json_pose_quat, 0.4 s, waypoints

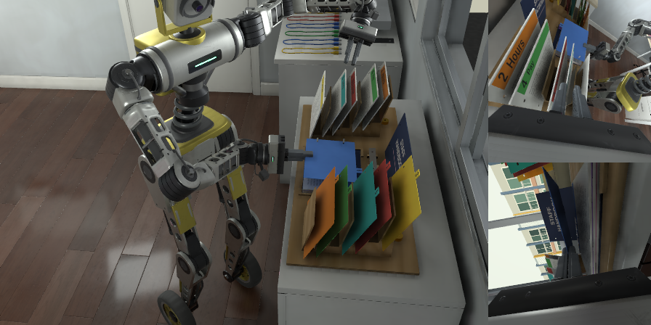R 360 158 938, 70 71 -6, 1 -9 -100, 0. L 249 475 1090, 30 -69 -65, -74 -60 29, 14. Base. Camera 1175 -778 1894, -60 51 -62, 67 74 -5
{"right": {"position": [0.360, 0.158, 0.938], "rotation": [0.625, -0.682, 0.253, -0.283], "gripper": 0.000}, "left": {"position": [0.249, 0.475, 1.090], "rotation": [0.292, 0.845, -0.337, 0.296], "gripper": 0.014}, "base": [0.000, 0.000, 0.000]}

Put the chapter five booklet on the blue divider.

{"right": {"position": [0.361, 0.158, 0.924]}, "left": {"position": [0.242, 0.468, 1.051], "rotation": [0.350, 0.847, -0.304, 0.260]}}
